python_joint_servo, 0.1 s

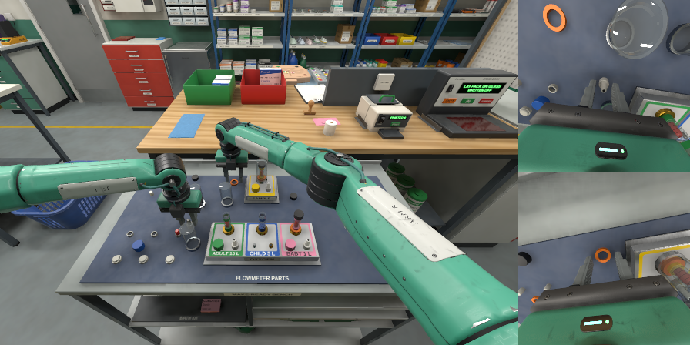R joints 81 -10 -88 36 83 -86 47, 721 98 33, -3 0 -100, -1 -100 0, 42. L joints 89 49 -103 113 -97 78 -115, 523 223 36, 1 0 -100, -1 -100 0, 30. Torso joints 579. Base. Head 0 41. Camera 140 2 577, 75 0 -66, 0 -100 0
right.servo_j([1.415, -0.179, -1.532, 0.634, 1.446, -1.498, 0.821])
right.gripper.move(0.042)
left.servo_j([1.547, 0.857, -1.792, 1.980, -1.695, 1.359, -2.011])
left.gripper.move(0.030)
torso.move(0.579)
base.move(0.000, 0.000, 0.000)
head.move(0.001, 0.717)

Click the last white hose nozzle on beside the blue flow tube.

left.servo_j([1.546, 0.860, -1.792, 1.986, -1.704, 1.355, -1.997])
left.gripper.move(0.000)
